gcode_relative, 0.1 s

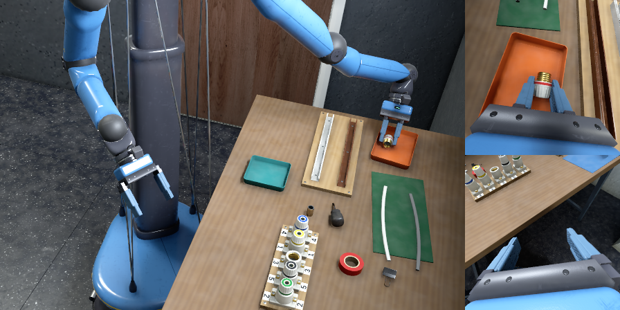R 362 -142 880, 71 28 -65, 40 -92 3, 94. L 243 686 823, 49 -42 -77, -65 -76 0, 33. Base. Camera 1441 -435 1959, -70 33 -63, 37 93 8

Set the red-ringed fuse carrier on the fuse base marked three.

T2 G91 G1 X0.4 Y0.1 Z11.1 A0.0 B0.0 C0.0 S0.7
